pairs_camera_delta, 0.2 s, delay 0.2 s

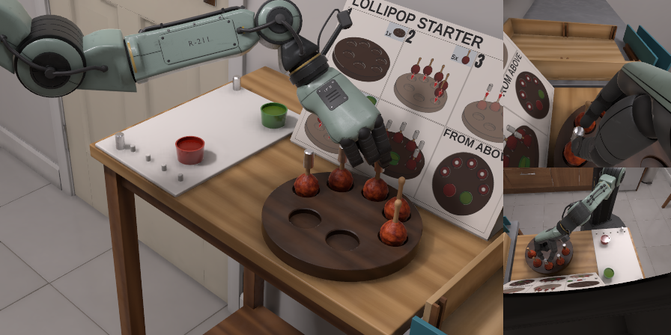R 199 -22 1219, 42 64 65, 39 52 -76, 7, tips 20 37 149, 21 74 150, 8 53 81, -13 50 71. Camera 1602, 2 -83 -56

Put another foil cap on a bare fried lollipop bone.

position x=-48 y=-34 z=-20 rotation rx=+0.1 ry=-1.6 rz=-0.8 grip=+20 thumb thumb_x=+0 thumb_y=-14 thumb_z=+0 index index_x=-1 index_y=+15 index_z=+0 middle middle_x=+0 middle_y=+0 middle_z=+5 ring ring_x=+0 ring_y=-2 ring_z=+8
